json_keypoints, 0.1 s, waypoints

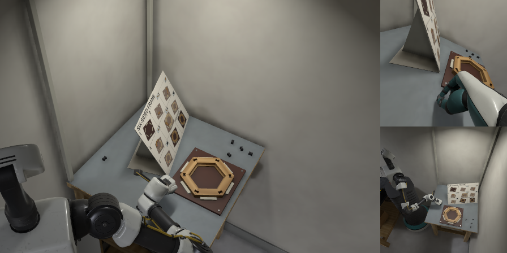R 345 -435 44, 19 15 -97, 63 -78 1, 0, tips 15 37 124, 16 55 126, 6 44 68, -10 40 60, -21 39 54. Base. Camera -589 -177 1390, 67 -26 -70, -29 -95 7
{"arm": {"points": [322.0, -452.6, 160.3, 338.9, -427.4, 43.8, 351.5, -442.9, 44.0], "thumb": [14.6, 37.0, 124.5], "index": [16.1, 54.7, 125.9], "middle": [6.1, 43.8, 67.8], "ring": [-9.8, 40.2, 60.1], "little": [-20.8, 39.3, 54.5]}, "base": [0.0, 0.0, 0.000]}

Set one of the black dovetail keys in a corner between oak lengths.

{"arm": {"points": [341.5, -499.0, 191.8, 361.7, -482.5, 74.2, 371.8, -499.8, 75.2], "thumb": [15.9, 48.5, 120.1], "index": [18.1, 42.4, 121.3], "middle": [6.1, 43.8, 65.2], "ring": [-9.8, 41.3, 57.4], "little": [-21.0, 40.4, 52.1]}, "base": [-0.1, -0.1, 0.000]}
